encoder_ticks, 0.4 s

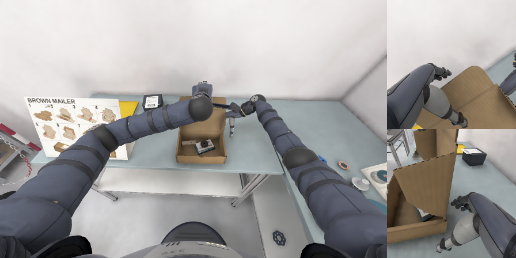R joints 53 20 -35 48 85 -86 -40, 595 -138 914, -44 24 -87, 50 87 -1, 91, tips 15 -6 125, 21 100 126, 4 100 125, -13 101 121, -28 100 104. L joints 66 14 -71 105 5 -87 70, 606 -41 1103, 50 -4 -87, -86 7 -50, 96, tips 15 12 123, 21 -104 125, 4 -106 126, -13 -107 121, -28 -104 102. Torso joints 759. Base. Head 1 49. Camera 128 3 1468, 65 2 -76, 2 -100 0
2653,2274,1647,2597,3011,1066,1587,91,15,-6,125,21,100,126,4,100,125,-13,101,121,-28,100,104,2801,2203,1239,3238,2106,1056,2842,96,15,12,123,21,-104,125,4,-106,126,-13,-107,121,-28,-104,102,759,0,0,2048,2064,2606

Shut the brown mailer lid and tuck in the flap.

2651,2271,1648,2598,3010,1069,1590,92,15,-7,124,21,100,126,4,100,125,-13,101,121,-28,101,105,2801,2204,1239,3239,2106,1057,2842,96,15,12,123,21,-105,125,4,-106,126,-13,-107,121,-28,-104,102,759,0,0,2048,2064,2606
